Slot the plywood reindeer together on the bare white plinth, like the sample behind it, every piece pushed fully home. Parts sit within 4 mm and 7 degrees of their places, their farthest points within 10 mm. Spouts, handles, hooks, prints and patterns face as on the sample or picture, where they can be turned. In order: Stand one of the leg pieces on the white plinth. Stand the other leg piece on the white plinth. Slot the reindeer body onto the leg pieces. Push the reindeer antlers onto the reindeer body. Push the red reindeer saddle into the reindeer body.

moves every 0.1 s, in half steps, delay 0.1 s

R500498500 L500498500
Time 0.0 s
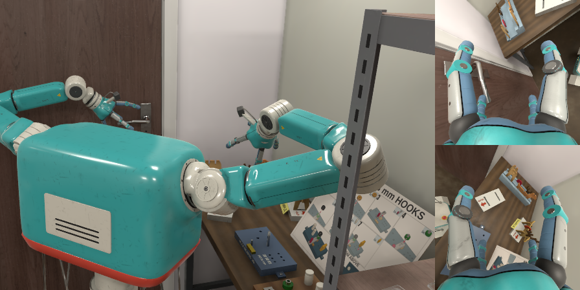C520 R527611557481564574598504521126t500427623i572500623m500572623r428500623e570580454 L417619631569564534545498411126t500573623i573500623m500427623r427500623e314602588

L504498495
L508498490
L515502484
L521510478496500499500
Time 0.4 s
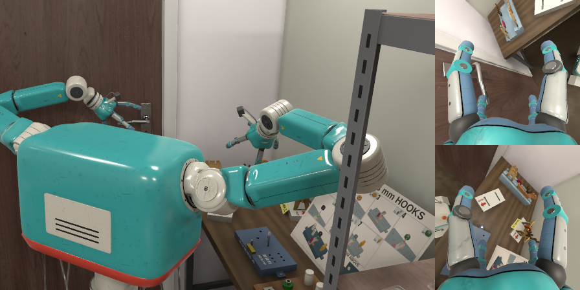C520 R527611557481564574598504521126t500427623i572500623m500572623r428500623e570580454 L419620629569564534545498411126t500573623i573500623m500427623r427500623e315603589

L522528476490498498500
L518550481484496498500
L509572488480494497500
L498590495474492496500
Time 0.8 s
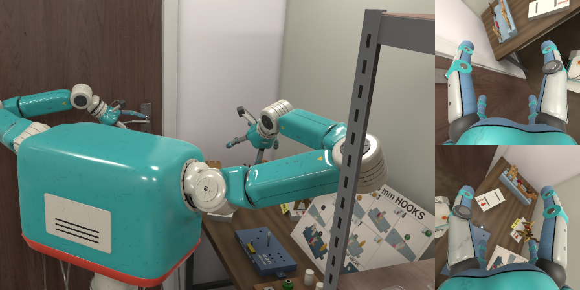C520 R527611557481564574598505521126t500427623i572500623m500572623r428500623e570580454 L423631625570566528548487413126t500573623i573500623m500427623r427500623e317609591

L490600494469492497500
L486604491470490495500
L486604486470488495500
L481602482469488497500
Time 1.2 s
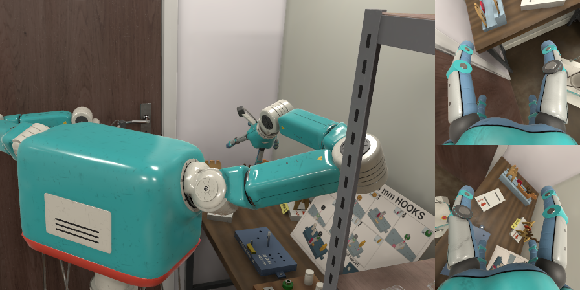C520 R527611557481564574598505521126t500427623i572500623m500572623r428500623e570580454 L421654623571569517553465423126t500573623i573500623m500427623r427500623e315620588

L479600477471488497500
L478598472471486497500
L477594465471486497500
L474592462471486497500
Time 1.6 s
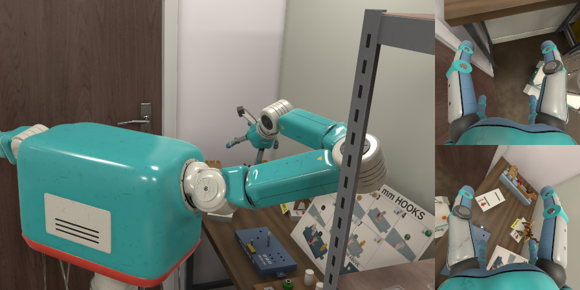C520 R527611557481564574598505521126t500427623i572500623m500572623r428500623e570580454 L416677617571570509559448439126t500573623i573500623m500427623r427500623e313629582

L472590457471484497500
L471590453472484500500
L471586446472484500500
L471582442470482499500
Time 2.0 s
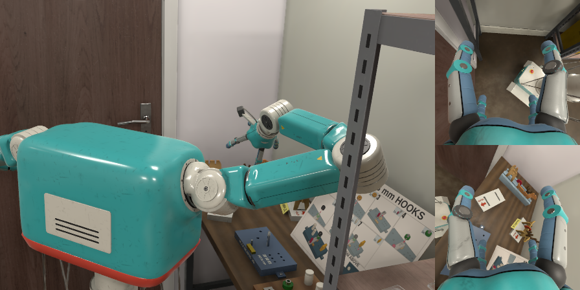C520 R527611557481564574598505521126t500427623i572500623m500572623r428500623e570580454 L410697606571570502564435459126t500573623i573500623m500427623r427500623e310637573

L470580439470482499500
L469576437472482500500
L471568435474484501500
L474556441476486501500
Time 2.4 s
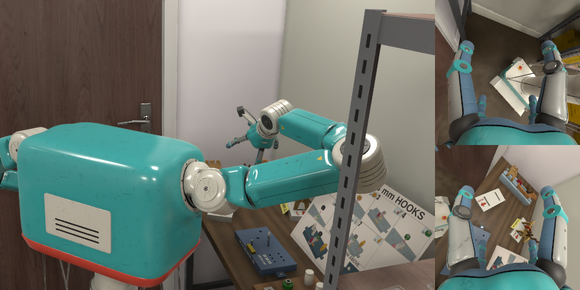C520 R527611557481564574598505521126t500427623i572500623m500572623r428500623e570580454 L403714592572569496568429483126t500573623i573500623m500427623r427500623e308643564

L479542454482488502500
L486528469489492502500
L493514485493496502500
hold
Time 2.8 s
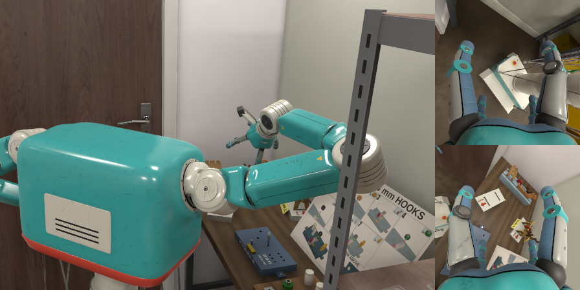C520 R527611557481564574598504521126t500427623i572500623m500572623r428500623e570580454 L400722585571570494569428495126t500573623i573500623m500427623r427500623e308646559

hold
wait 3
L501494498
hold
hold
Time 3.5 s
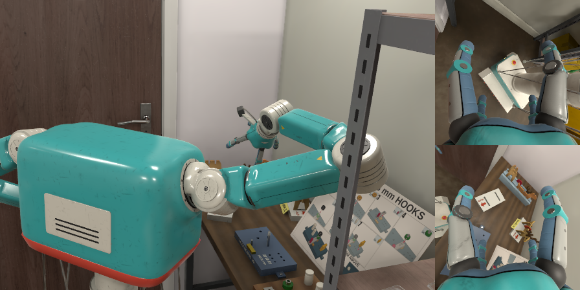C520 R527611557481564574598504521126t500427623i572500623m500572623r428500623e570580454 L400721585571570493570428495126t500573623i573500623m500427623r427500623e308645559

hold
B503500504
B509500515
B518501531
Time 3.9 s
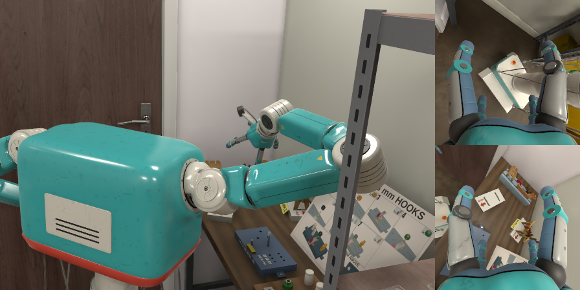C520 R527611560480564574597504522126t500427623i572500623m500572623r428500623e572580457 L399721586571570495570428496126t500573623i573500623m500427623r427500623e307645559

L499500502 B527501546
R499498504 L497500501 B534501558
B539502567
R499498502 L500498500500498500500 B543503573
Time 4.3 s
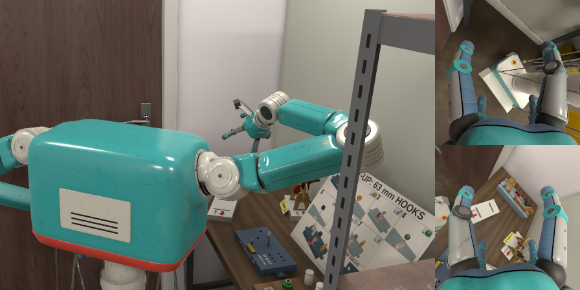C520 R522611587469564570593504537126t500427623i572500623m500572623r428500623e581580492 L391721592571570506569428507126t500573623i573500623m500427623r427500623e305645552

B544504574
L500498500 B543505571
B540506560
B534507544
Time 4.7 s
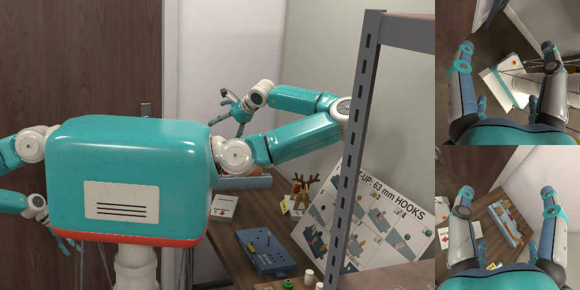C520 R506611623453564561581505558126t500427623i572500623m500572623r428500623e587579545 L379721597568570523566428524126t500573623i573500623m500427623r427500623e304645537

B527508528
L500496500 B519510510
R501498496 L501498503500502500500 B509511494
hold
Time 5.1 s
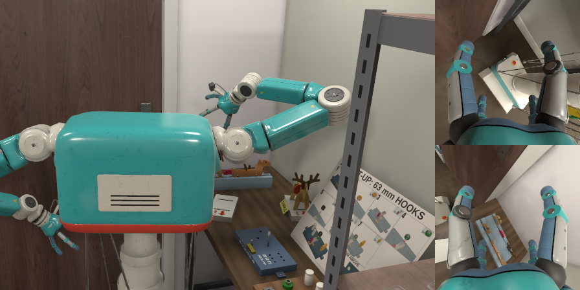C520 R499611639448564556576505565126t500427623i572500623m500572623r428500623e586580567 L374721602566570528563428529126t500573623i573500623m500427623r427500623e305645535

R502494490
hold
hold
B500500500
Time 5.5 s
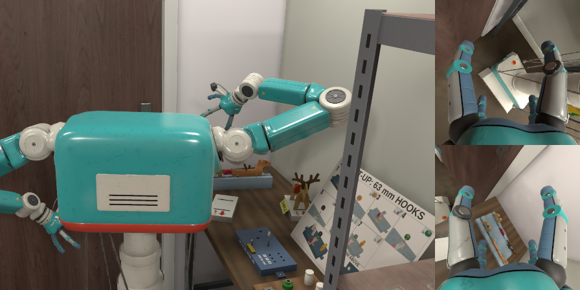C520 R500611637449564557577505564126t500427623i572500623m500572623r428500623e586580565 L375721603566570527564428528126t500573623i573500623m500427623r427500623e304645538

R501492496 L501492498
R500486500e501488498 L499486502e501488498
R499474497e499474497 L501476498e503480497
R500466496e499464497 L499468497e503472497
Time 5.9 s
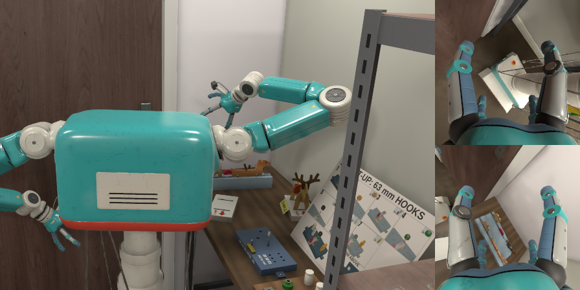C520 R500608637449564557577504564126t500427623i572500623m500572623r428500623e586577565 L375718603566570527564428528126t500573623i573500623m500427623r427500623e304643538

R500464500e499458497 L500464500e501466498
R499458502e499454497 L500456500e501460498
R500450500e497452497 L500450500e499456497
R501446498e498450495 L500446500e497452497
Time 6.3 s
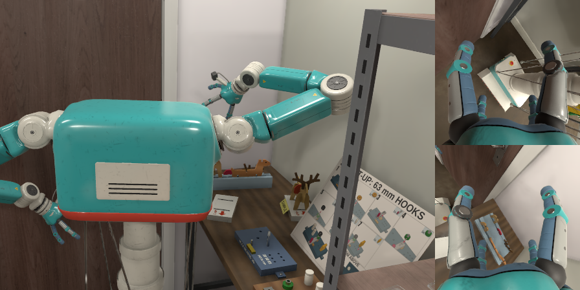C520 R500599637449564557577505564126t500427623i572500623m500572623r428500623e586567564 L375709603566570527564428528126t500573623i573500623m500427623r427500623e304634537

R500448500e498450495 L500450500e499454497
R500452500e497452497 L500454500e499458497
R500460500e500456496 L501458498e501462498
R501460498e499456497 L501458498e501462498
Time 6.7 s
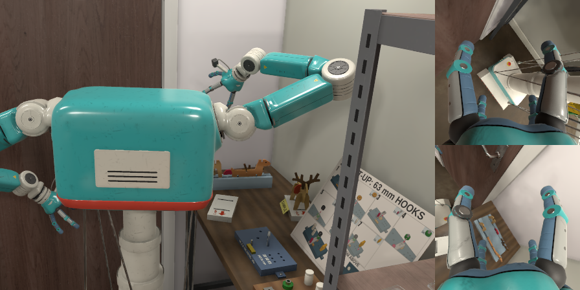C520 R500588637449564557577505564126t500427623i572500623m500572623r428500623e585556563 L375699603566570527564428528126t500573623i573500623m500427623r427500623e304624537

R501458498e499454497 L500458500e501460498
R500454500e499452497 L500456500e501460498
R500456500e499454497 L500458500e501462498
R500458500e499456497 L501458498e501460498
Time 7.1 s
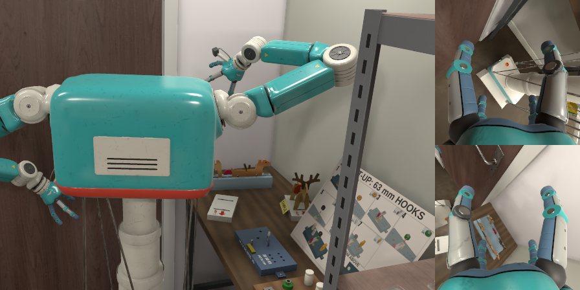C520 R500579637449564557577505564126t500427623i572500623m500572623r428500623e585546562 L375690603566570527564428528126t500573623i573500623m500427623r427500623e304615536

R500458500e499456497 L501458498e501460498
R502460501e499456497 L500458500e501462498
R501458498e499458497 L500458500e500460500
R501456498e499456497 L500458500e500460500
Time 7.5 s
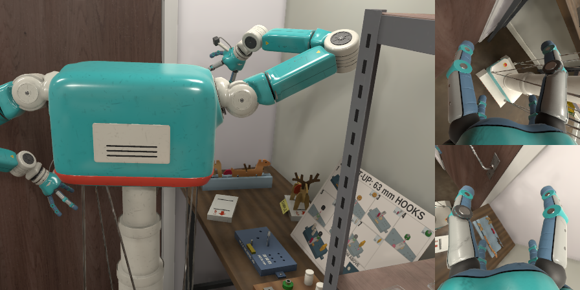C520 R500570637449564557577505564126t500427623i572500623m500572623r428500623e584536562 L375681603566570527564428528126t500573623i573500623m500427623r427500623e304606536

R500456500e499456497 L500456500e500460500
R500458500e498458499 L500458500e501462498
R501460498e500460500 L501460498e501462498
R501458498e501458498 L501460498e500462500
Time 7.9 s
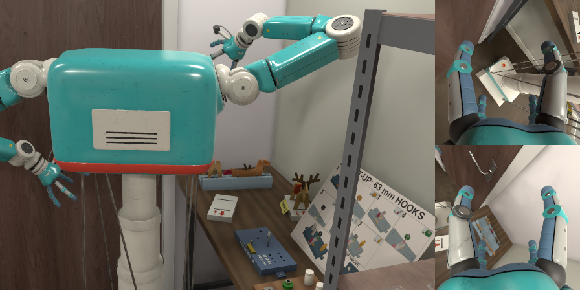C520 R500561637448564557577505564126t500427623i572500623m500572623r428500623e584527562 L375672602566570527564428528126t500573623i573500623m500427623r427500623e305598536

R501458498e499458497 L500458500e500460500
R500456500e498458499 L500456500e500460500
R500458500e500458500 L500456500e500460500
R503458499500502500500e501458498 L500456500e500460500
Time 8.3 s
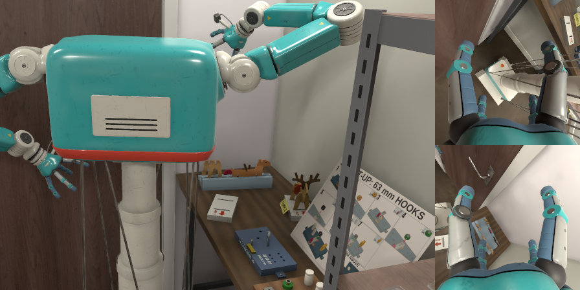C520 R500552637448564557577505564126t500427623i572500623m500572623r428500623e584517561 L375663602566570527564428528126t500573623i573500623m500427623r427500623e305589536

R501460498e501460498 L500460500e502462501
R501458498e500458500 L500458500e500462500
R500458500e499456497 L500458500e500460500
R500458500e498458499 L501460498e500462500
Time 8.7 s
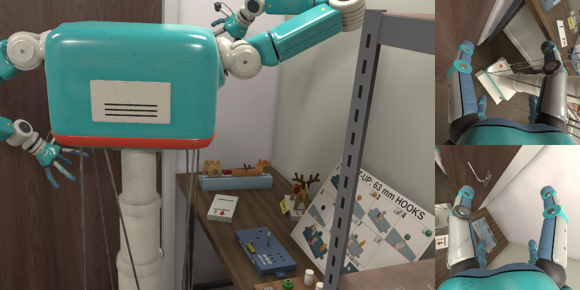C520 R500544637449564557577505564126t500427623i572500623m500572623r428500623e584508561 L375654603566570527564428528126t500573623i573500623m500427623r427500623e305580536

R501460498e500460500 L501460498e500464500
R501462498e501460498 L500464500e503466499
R500470500e500458500 L500470500e504470500
R500478500e500468500 L500478500e504478500
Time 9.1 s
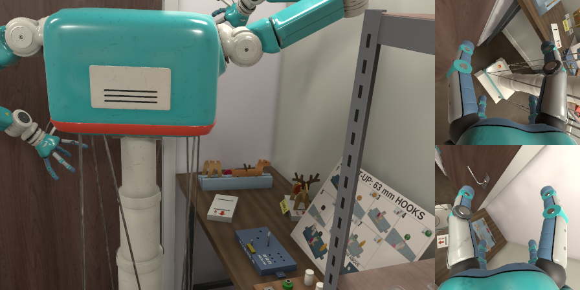C520 R500536637449564557577505564126t500427623i572500623m500572623r428500623e584499561 L375646603566570527564428528126t500573623i573500623m500427623r427500623e305572536

R501486498e498484499 L500486500e502488501
hold
hold
R500496500
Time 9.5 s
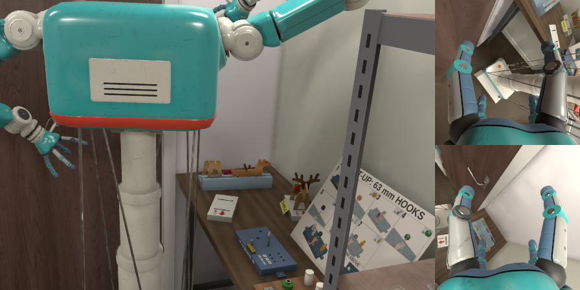C520 R500535637449564557577505564126t500427623i572500623m500572623r428500623e584497561 L375645603566570527564428528126t500573623i573500623m500427623r427500623e305570536

hold
hold
hold
R498496499499500504500
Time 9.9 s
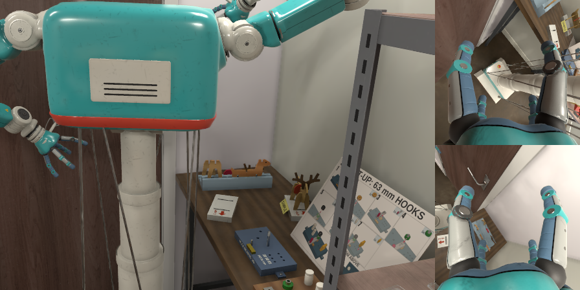C520 R500535637449564557577505564126t500427623i572500623m500572623r428500623e584497561 L375645603566570527564428528126t500573623i573500623m500427623r427500623e305570536

R494496498495502513500
R490496498493502523500
R487494499489504534500
R485488501482506547500
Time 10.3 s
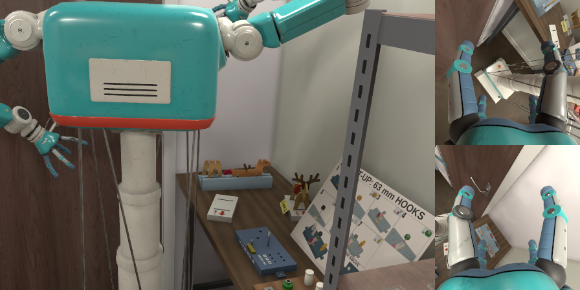C520 R498534636439558555576522561126t500427623i572500623m500572623r428500623e586501561 L375645603566570527564428528126t500573623i573500623m500427623r427500623e305570536

R486482503478508558500
R488478508476510568500
R496472516473514575500
R509466523468518584500
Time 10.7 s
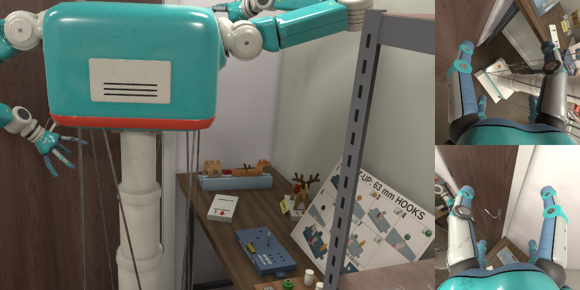C520 R495529638421532552557567547126t500427623i572500623m500572623r428500623e590515562 L375645603566570527564428528126t500573623i573500623m500427623r427500623e305570536

R522466532465522592500e516596498
R540474541464524595500e508598495 Le500500500
R560486551458528599500
R578506560452532602500
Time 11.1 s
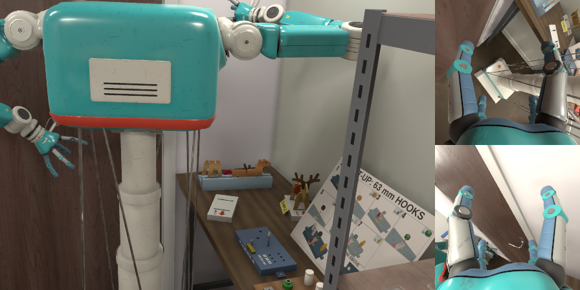C520 R504523648424490564499599515126t500427623i572500623m500572623r428500623e593537561 L375645603566570527564428528126t500573623i573500623m500427623r427500623e305570536

R590534562450534603500
R595564560446536601500e475616482
R593596553442538600500e466614478
R580628542439538597500e457608477
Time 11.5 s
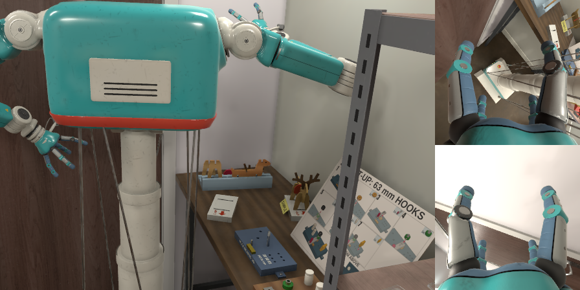C520 R525536662461475589429569488126t500427623i572500623m500572623r428500623e587562557 L375645603566570527564428528126t500573623i573500623m500427623r427500623e305570536

R565654527435536593500e449602476
R541668511435532586500e445592475
R514678492433530579500e441584475
R486674475433526573500e437574476
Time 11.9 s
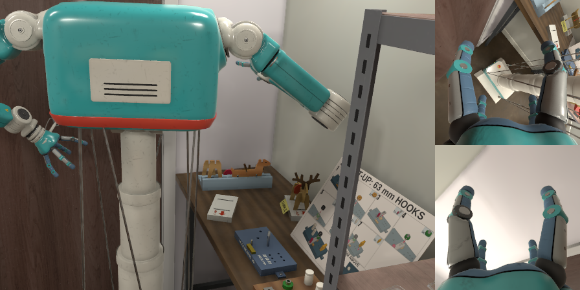C520 R535574665492510599400502492126t500427623i572500623m500572623r428500623e575583551 L375645603566570527564428528126t500573623i573500623m500427623r427500623e305570536

R463662462436522566500e436564478
R446646451439518558500e438556478
R437624446444512551500e443546482
R433600446451508543500e448538484
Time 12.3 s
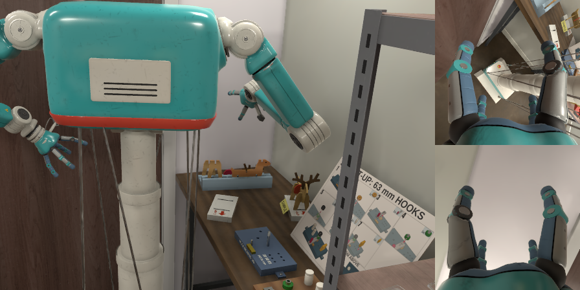C520 R524608654491551586410458515126t500427623i572500623m500572623r428500623e561596546 L375645603566570527564428528126t500573623i573500623m500427623r427500623e305570536

R434578449458506537500e454530487
R441560454465504529500e461522489
R452542464474502522500e471516493
R467524474482500514500e480512497
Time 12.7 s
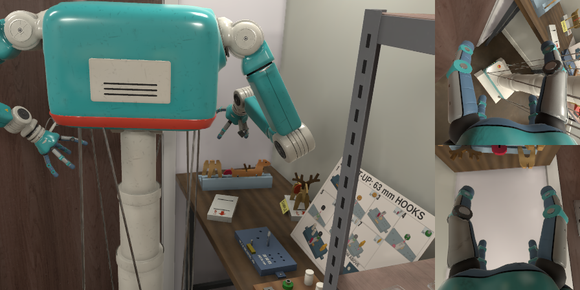C520 R510623644480568570423445532126t500427623i572500623m500572623r428500623e552602543 L375645603566570527564428528126t500573623i573500623m500427623r427500623e305570536

R482510487491500507500e490506498
R493502495497500503500e496500499
hold
hold
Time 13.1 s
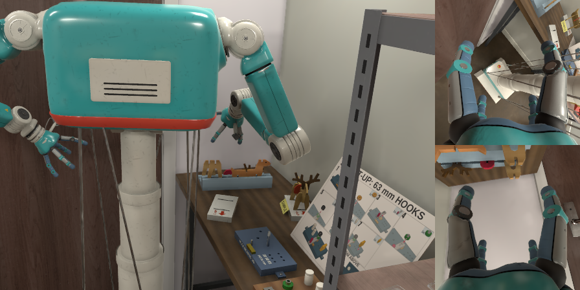C520 R508625642477571567425444534126t500427623i572500623m500572623r428500623e551602543 L375645603566570527564428528126t500573623i573500623m500427623r427500623e305570536

hold
hold
R500496500
R500494500
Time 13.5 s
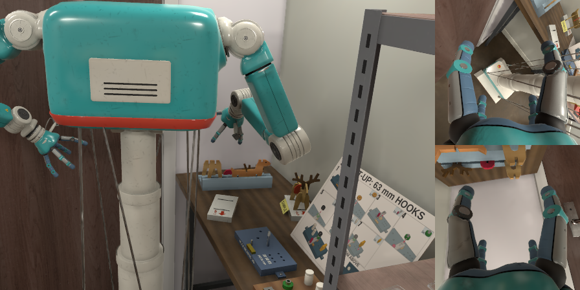C520 R508625642478571567425444534126t500427623i572500623m500572623r428500623e551602543 L375645603566570527564428528126t500573623i573500623m500427623r427500623e305570536

hold
hold
Rt500501500i499500500m500499500r501500500
R500500500497500501500t500509500i491500500m500491500r509500500
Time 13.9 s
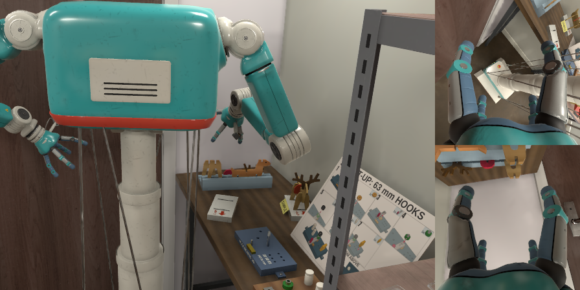C520 R508624642478571567425444534126t500428623i572500623m500572623r428500623e551602543 L375645603566570527564428528126t500573623i573500623m500427623r427500623e305570536

R500502500496498500500t500512500i488500500m500488500r512500500
R502506501493498502500t500511500i489500500m500489500r511500500
R499510502488498504500t500508499i490500499m500490499r510500499
R501512503485496505500t500506500i489500500m500489500r511500500
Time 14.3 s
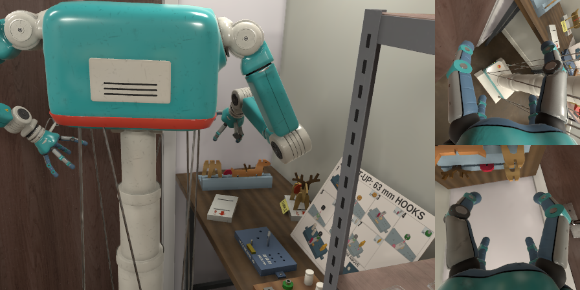C520 R508626642475574562425445536104t500441623i559500623m500559624r441500624e552602546 L375645603566570527564428528126t500573623i573500623m500427623r427500623e305570536

R501514503483496504500t500505500i489500500m500489500r511500500
R501514503483496506500t500505500i488500500m500488500r512500500
R501516503483496506500t500507500i489500500m500489500r511500500
R501516503483496506500t500508500i489500500m500489500r511500500
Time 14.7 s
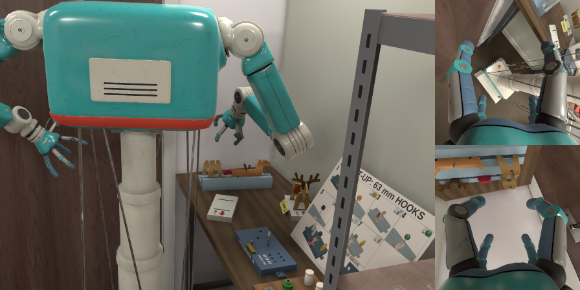C520 R508631643470580551426446541084t500448623i545500623m500545623r455500623e554601551 L375645603566570527564428528126t500573623i573500623m500427623r427500623e305570536

R501516503483496506500t500509500i488500500m500488500r512500500
R503514503483496504500t500508500i488500500m500488500r512500500
R501514503481494504500t500509500i494500500m500494500r506500500
R500516504481494505500t500512500i494500500m500494500r506500500
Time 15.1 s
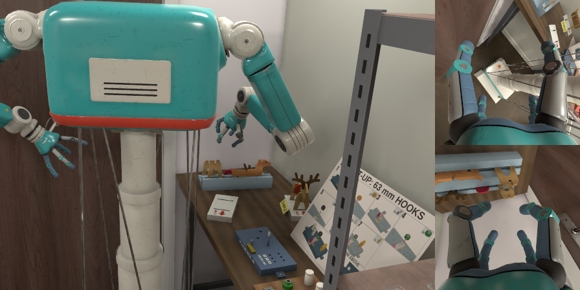C520 R508635643465586539426450545061t500459623i533500623m500533623r467500623e556600557 L375645603566570527564428528126t500573623i573500623m500427623r427500623e305570536

R500516504483496506500t500512500
R501516503483496504500t500508498i485500496m500485496r515500496
R501516503483496504500t500503500i499500500m500499500r501500500
R501516503483496506500t500502500
